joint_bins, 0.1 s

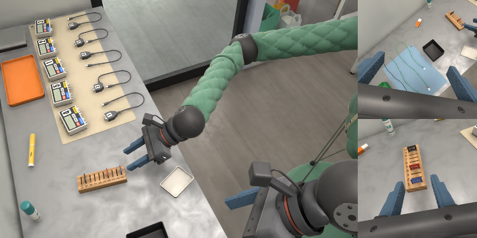R joints 70 -6 -75 88 -156 69 54, 776 439 71, 68 49 -55, 59 -81 0, 46. L joints 70 115 -39 127 -86 74 7, 471 655 372, 66 17 -73, -9 -95 -30, 110. Torso joints 492. Camera 472 851 892, 21 -57 -79, -94 -35 0

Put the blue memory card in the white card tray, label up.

132 127 122 124 131 123 133 96 128 128 128 128 128 128 128 255 128
